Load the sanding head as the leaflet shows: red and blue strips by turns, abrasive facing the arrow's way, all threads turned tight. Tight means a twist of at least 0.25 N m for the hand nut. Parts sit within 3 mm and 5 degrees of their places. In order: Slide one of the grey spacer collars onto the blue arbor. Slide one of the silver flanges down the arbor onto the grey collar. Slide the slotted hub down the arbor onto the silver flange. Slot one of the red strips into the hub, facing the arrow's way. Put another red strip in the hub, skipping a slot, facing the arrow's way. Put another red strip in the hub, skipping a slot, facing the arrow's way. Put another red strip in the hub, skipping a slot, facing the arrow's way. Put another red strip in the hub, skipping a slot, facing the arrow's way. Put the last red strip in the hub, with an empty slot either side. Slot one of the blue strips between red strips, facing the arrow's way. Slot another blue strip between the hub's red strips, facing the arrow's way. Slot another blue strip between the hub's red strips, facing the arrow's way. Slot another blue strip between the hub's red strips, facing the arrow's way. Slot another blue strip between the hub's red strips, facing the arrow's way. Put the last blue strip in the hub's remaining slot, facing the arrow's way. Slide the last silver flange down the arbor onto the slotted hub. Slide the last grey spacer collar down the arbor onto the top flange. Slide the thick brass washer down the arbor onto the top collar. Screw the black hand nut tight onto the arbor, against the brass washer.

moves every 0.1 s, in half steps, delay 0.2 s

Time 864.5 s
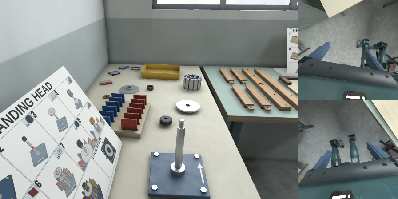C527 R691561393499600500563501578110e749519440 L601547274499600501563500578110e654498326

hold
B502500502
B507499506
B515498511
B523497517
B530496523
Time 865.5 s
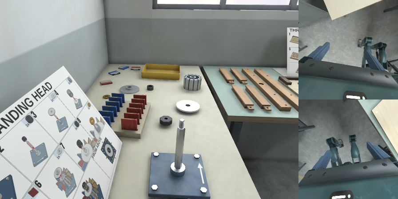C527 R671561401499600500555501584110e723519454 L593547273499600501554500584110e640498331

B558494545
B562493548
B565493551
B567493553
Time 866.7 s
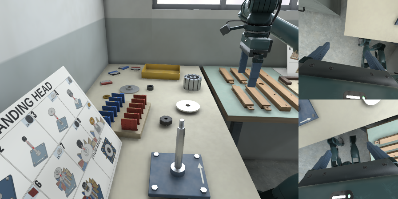C527 R568561410499600499511501599110e591519481 L557547261499600500510500599110e573498334

B554493543
B549494539
B544495535
B538495530
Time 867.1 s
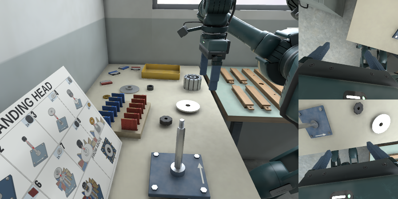C527 R539561404500600499497501600110e552519477 L548547254499600500497500600110e555498329

B532496525
B525497519
B517497514
B510498508
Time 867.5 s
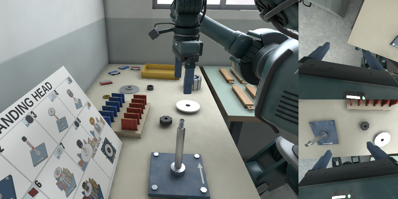C527 R524561399500600499490501599110e533519473 L544547250499600500489500599110e546498325

hold
hold
hold
hold
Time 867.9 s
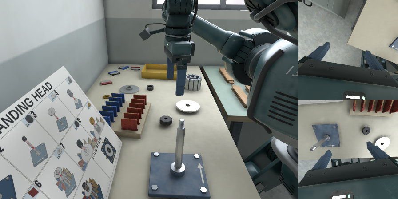C527 R520561397500600499488501599110e526519471 L543547249499600500487500599110e542498324

hold
R499506517501510496460 L514504498500494500500
R498512537503520492460 L534510496500488500500
R494522562502536488460 L557518492500480500500
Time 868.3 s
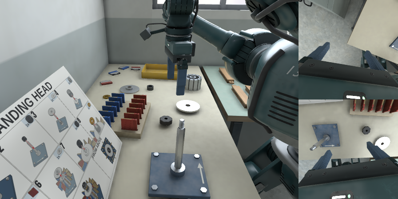C527 R520561398500600499489501599110e526519471 L543547249499600500487500599110e542498324

R491530585498550483460 L576524489500474500500
R490538605496560479461 L590526487498468499500e506492474
R489542617493566477500 L598528486498466499500e509490466
R488544618490568477500 L602530487500464500500e509490456
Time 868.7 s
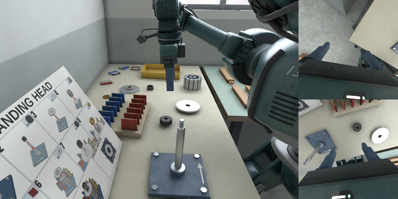C527 R518566413510599497520500598076e532525482 L557551247499600500470500596110e542498321

R485544616489570478500 L602532487501464498500e511492448
R483542614486570479500 L601530486500464497500e515492443
R482542616484570482500 L601530486500464497500e518494435
R480542615481570485500 L601530486498464499500e523494429
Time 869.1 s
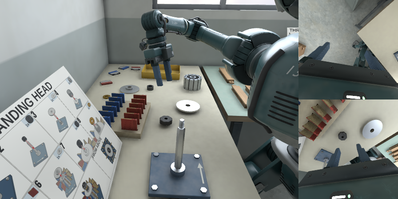C527 R515576439522595480567500574050e551539501 L579558244499600500445499584110e545495312

R479542613480570489500 L602532484498464499500e531496425
R475542615478570493500 L602532484501464498500e540498422
R473542617477570497500 L598530486501466498500
R472542616477568500500 L590528487498468499500
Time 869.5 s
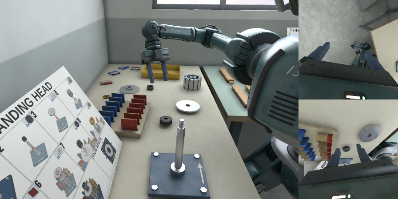C527 R511585464514588454596500529050e572548508 L602565241499600500424500565110e550494296

R469540616478568503500 L581524488498472499500
R471536607479562504500e535516497 L560518492498480499500
R476530591482554506500 L538512494498486499500
R479522568489540507500 L518504497
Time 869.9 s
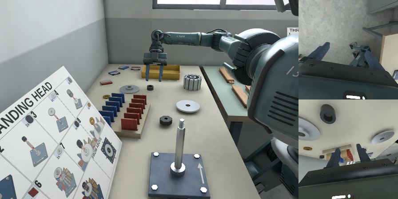C527 R505594490486577438597499478050e585552509 L621571238500600500411499547110e560495280

R486514543495524503500
R492504519498510503500 L498500499
hold
hold
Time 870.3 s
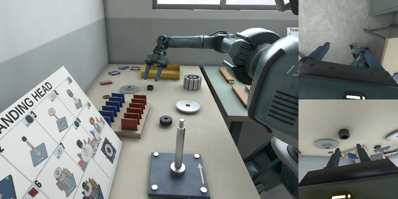C527 R502599503467571437588500453050e589554509 L624572238500600500410500543110e563495276

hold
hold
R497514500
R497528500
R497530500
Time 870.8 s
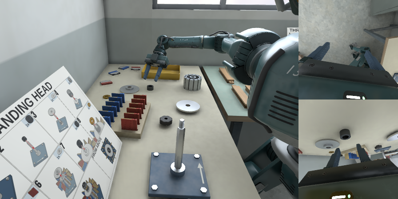C527 R501599503467571438589500453050e589554509 L624572238500600499410500543110e563495276

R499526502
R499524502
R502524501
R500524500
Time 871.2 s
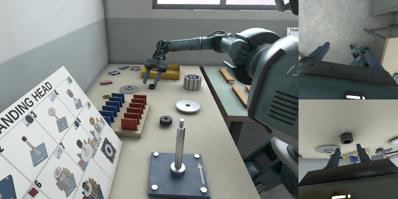C527 R501605503467571437589500454050e587554509 L624572238500600500410500543110e563495276

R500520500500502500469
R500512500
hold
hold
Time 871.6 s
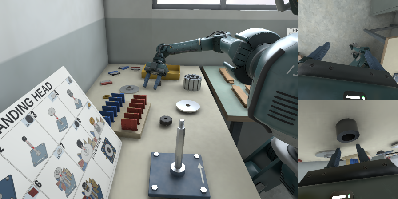C527 R501610503467571438588500453043e586554509 L624572238500600499410500543110e563495276

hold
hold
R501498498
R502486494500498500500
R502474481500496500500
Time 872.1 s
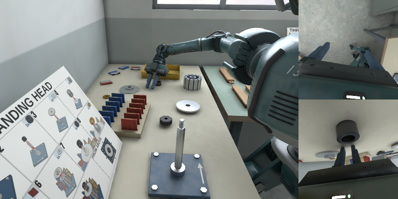C527 R501610503467571438588500453019e586554509 L624572238500600499410500543110e563495276

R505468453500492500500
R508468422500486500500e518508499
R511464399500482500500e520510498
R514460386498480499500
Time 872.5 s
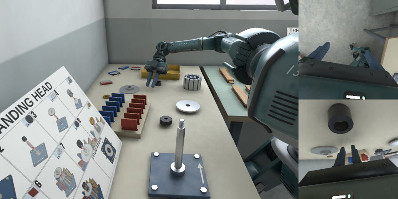C527 R502604496470571436590500457019e590554509 L624572238500600499410500543110e563495276

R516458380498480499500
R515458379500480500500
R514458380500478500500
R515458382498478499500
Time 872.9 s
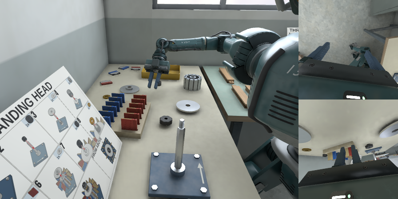C527 R505597474478571433595500469019e591554509 L624572238500600499410500543110e563495276

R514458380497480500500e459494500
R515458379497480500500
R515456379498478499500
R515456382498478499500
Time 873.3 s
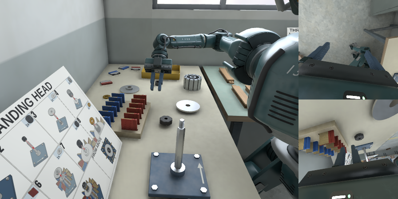C527 R508588447489571431599500484019e584552509 L624572238500600499410500543110e563495276

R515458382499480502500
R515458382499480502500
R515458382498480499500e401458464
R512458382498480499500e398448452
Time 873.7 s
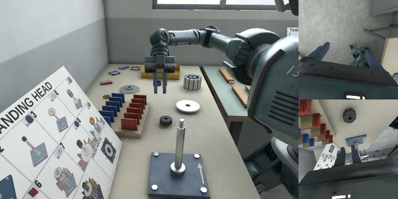C527 R511578421500571430600500501019e568547507 L624572238500600499410500543110e563495276

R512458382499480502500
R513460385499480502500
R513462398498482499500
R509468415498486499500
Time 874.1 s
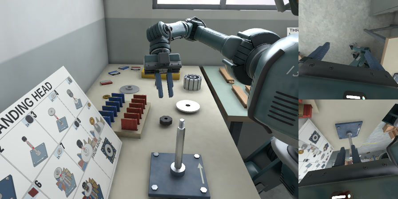C527 R515569395512571431599500516019e546537497 L624572238500600499410500543110e563495276

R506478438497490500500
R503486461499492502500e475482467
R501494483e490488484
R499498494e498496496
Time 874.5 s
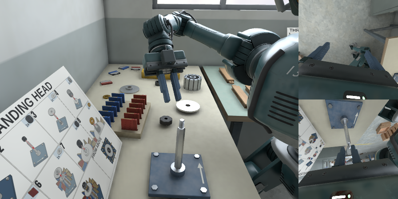C527 R517562376520571432596499528019e531530483 L624572238500600499410500543110e563495276

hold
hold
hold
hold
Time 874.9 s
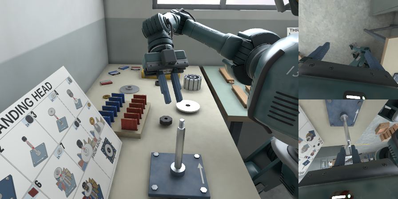C527 R517561373521571433596500529019e529528481 L624572238500600499410500543110e563495276

hold
R496504517500506500531
R491510537500516500500
R484516564500526500500
R479522588500534500500
R475528608500542500500
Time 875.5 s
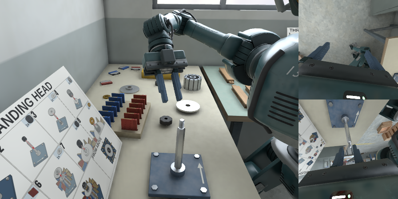C527 R516563379515571431598500521036e536531489 L624572238500600500410500543110e563495276

R471532620500548500500
R469532626500550500500
R470532627501550498500
R472534628501550498500
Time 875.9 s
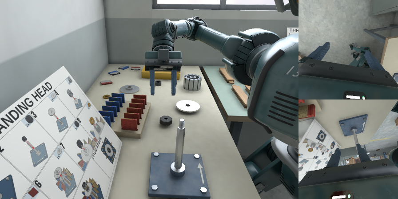C527 R511568400495570429600500493050e553539502 L624572238500600500410500543110e563495276

R473534630503550500500
R476534632503550500500e605550507
R484534633503550500500e599550497
R491534633500550500500e594546488
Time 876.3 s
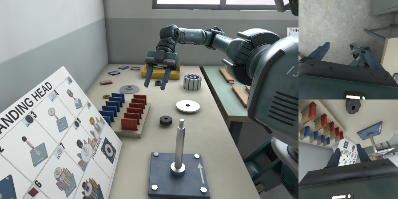C527 R505575428469570436590500456050e579551509 L624572238500600500410500543110e563495276

R498534634500550500500e591536483
R505534635503552500500e586528479
R512532635503552500500e581522475
R515532635503550500500e567518474
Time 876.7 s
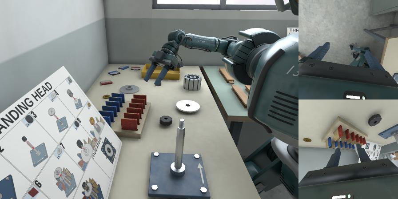C527 R503584461445570455563499422050e605563506 L624572238500600500410500543110e563495276

R518532635501550498500e556514475
R519532633500550500500e546510478
R520532631502550501500e535506482
R518530619503544500500e523504487
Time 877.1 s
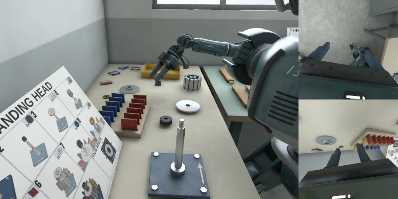C527 R506590487434571476533500406050e616565502 L624572238500600499410500543110e563495276

R516524602501538498500e511502493
R511516573500528500500
R508510545500518500500
R504506521
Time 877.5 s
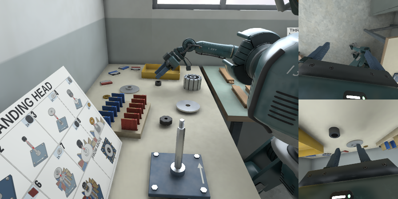C527 R510596514430571500500500400050e621567499 L624572238500600499410500543110e563495276

R501502506
hold
hold
hold
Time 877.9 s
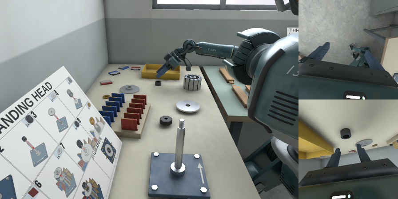C527 R511598520430571505492499400050e622566498 L624572238500600500410500543110e563495276

R499514502501514498500
R499526502503526500500
R500530500502526501500e505506497
R502530501499520502500e501514496
R500528500e500512497
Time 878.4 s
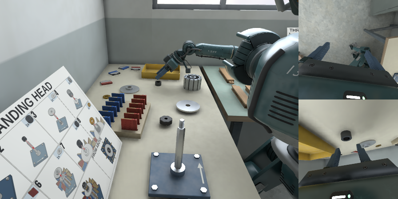C527 R511601520431571513482501402050e622566498 L624572238500600499410500543110e563495276

R500528500500504500500
R502526501
R502522501500500500469
R500512500
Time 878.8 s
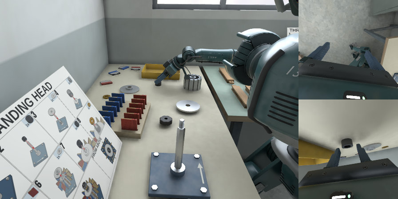C527 R511607520432571519473500404050e622568498 L624572238500600500410500543110e563495276

hold
hold
hold
hold
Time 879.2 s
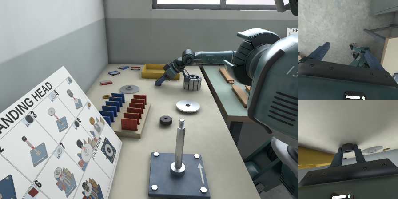C527 R511610520432571519473500404033e622568498 L624572238500600499410500543110e563495276

R501498498
R499486492500496500500
R493474479500492500500
R482470449500480500500e492492507
R471470415500466500500e484492510
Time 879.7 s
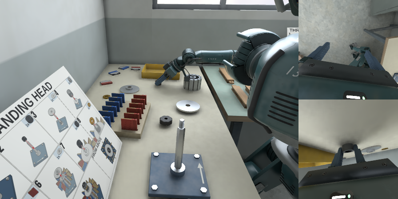C527 R511608519432571518475500403033e622568498 L624572238500600499410500543110e563495276

R464468392500456500500e473486517
R462464378500450500500e463486521
R461462372500448500500e447486524
R461462372500448500500e438484527
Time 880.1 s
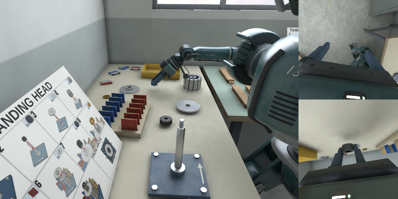C527 R503600496430571496507501400033e616565501 L624572238500600500410500543110e563495276

R461464372497448500500e425482527
R466464373497448500500e414478524
R473462371500448500500e411472521
R483462371500448500500e409468514
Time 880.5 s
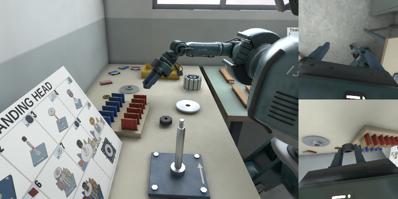C527 R495592467437571468545500411033e600561507 L624572238500600499410500543110e563495276

R494460370499446502500e411466509
R504460370497446500500
R515462372498448499500
R527462373500448500500
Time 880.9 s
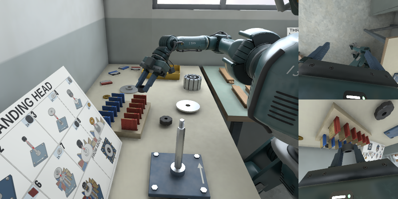C527 R493585442452571448574500432033e585555509 L624572238500600499410500543110e563495276

R537462376499448502500
R543460378497448500500
R548462379498448499500e407450462
R549462381498448499500e403444445
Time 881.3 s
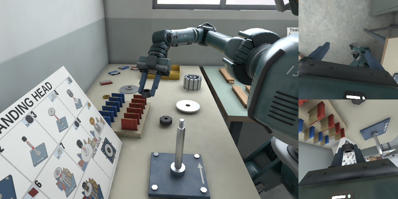C527 R500576414476571434594500467033e565545507 L624572238500600499410500543110e563495276

R548462382497450500500e406448438
R548464385499450502500e406454425
R544468397500454500500e416464423
R536472413498462499500e432474425
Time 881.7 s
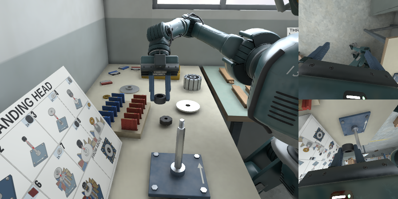C527 R511568387504571430600500506033e544534495 L624572238500600499410500543110e563495276

R524478437498474499500
R516486461497484500500
R508494483
R501498496500498500500
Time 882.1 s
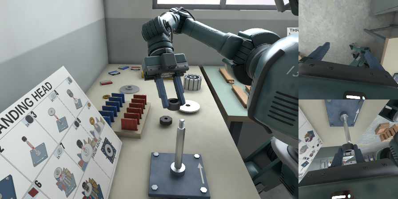C527 R518563370522571433595499531033e528527479 L624572238500600499410500543110e563495276

hold
hold
hold
hold
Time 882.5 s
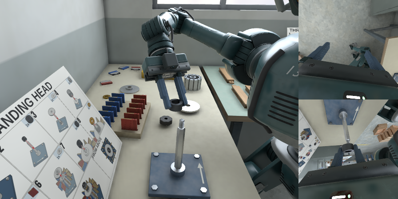C527 R519562369524571434594500533033e527527477 L624572238500600499410500543110e563495276

hold
R505502484
R512504466
R515508458
R514510463
R509518479
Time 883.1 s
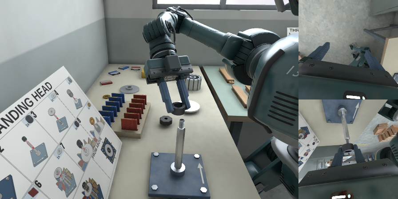C527 R521563363524571434594500533033e524525473 L624572238500600500410500543110e563495276

R503526492
R500530500
R500530503
R500524500
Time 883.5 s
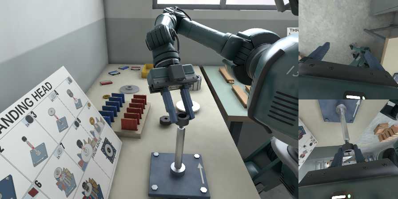C527 R522569360524571434594500533033e522527470 L624572238500600499410500543110e563495276

R500518500
R502520501
R502528501e498504499
R500542500
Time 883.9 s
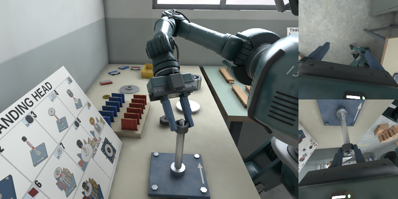C527 R522573360524571434594500533033e521528470 L624572238500600500410500543110e563495276

R500552500
R500558500
R500558500
R500558500
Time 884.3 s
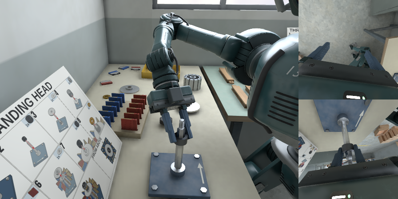C527 R522583360524571434594499533033e520531470 L624572238500600500410500543110e563495276

R499558502
R500556503
R502550501e493516492
R500536500
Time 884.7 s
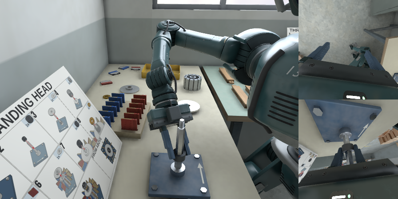C527 R522597360524571433594499533033e518539468 L624572238500600499410500543110e563495276

R500520500
R500508500
hold
R502504501500500500500
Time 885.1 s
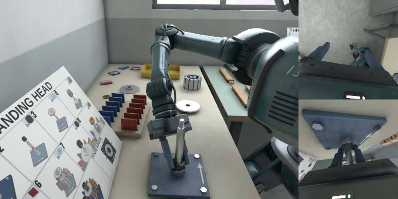C527 R522602360523571433594500533033e517541467 L624572238500600499410500543110e563495276

hold
hold
R500500500500500500500
hold
hold
hold
R500500500500500500513
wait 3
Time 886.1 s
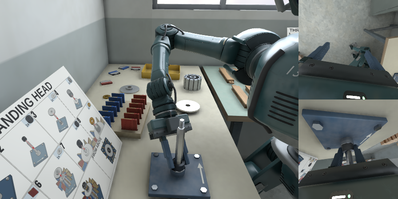C527 R522603360523570433594500533040e517541468 L624572238500600500410500543110e563495276

R499496504
R496486515
R492472532
R488458554501498498500
